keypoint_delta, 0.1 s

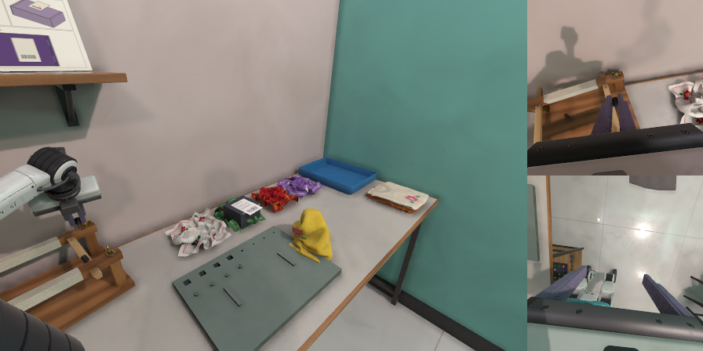R 356 199 27, 0 100 0, 66 0 -75, 128. L -520 390 571, -38 80 45, 76 0 65, 13. Base. Head 49 24. Camera 615, 0 41 91, 100 0 0

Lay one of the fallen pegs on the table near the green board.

R500500500 L526479481494505485513505501 B500500500
